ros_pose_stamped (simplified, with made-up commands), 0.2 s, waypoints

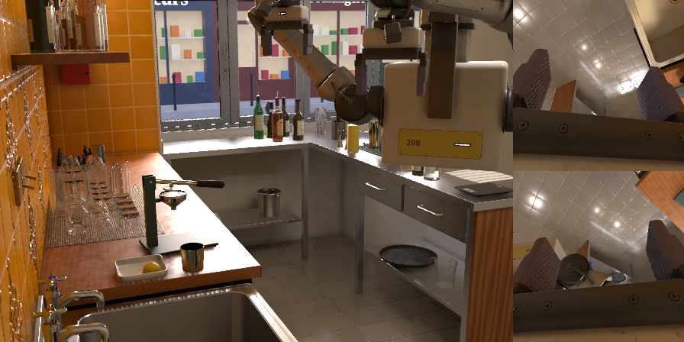R 280 -351 670, 0 0 -100, 0 -100 0, 94. L 579 -42 605, 0 0 -100, 0 -100 0, 94. Camera 1596 142 684, -89 -39 -22, -40 92 -2
right_pose: {position: {x: 0.2803, y: -0.3510, z: 0.6696}, orientation: {x: -1.000, y: 0.001, z: 0.000, w: 0.000}}
right_gripper: {position: 0.0940}
left_pose: {position: {x: 0.5789, y: -0.0416, z: 0.6050}, orientation: {x: -1.000, y: 0.000, z: 0.000, w: 0.000}}
left_gripper: {position: 0.0940}

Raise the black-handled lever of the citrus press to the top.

right_pose: {position: {x: 0.2801, y: -0.3509, z: 0.6687}, orientation: {x: -1.000, y: -0.007, z: 0.000, w: 0.000}}
left_pose: {position: {x: 0.5788, y: -0.0415, z: 0.6040}, orientation: {x: -1.000, y: -0.007, z: 0.000, w: 0.000}}
